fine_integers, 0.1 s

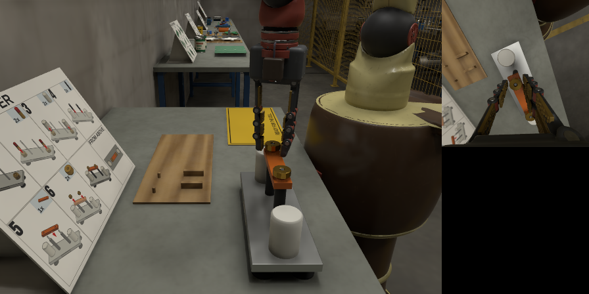R 439 175 160, 0 0 -100, -76 64 0, 37. Camera 731 699 410, -30 -86 -41, -94 33 0
43894,17524,15958,13248,-28482,-72,3679

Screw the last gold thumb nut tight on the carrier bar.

43878,17607,15887,20165,-24080,-253,3681
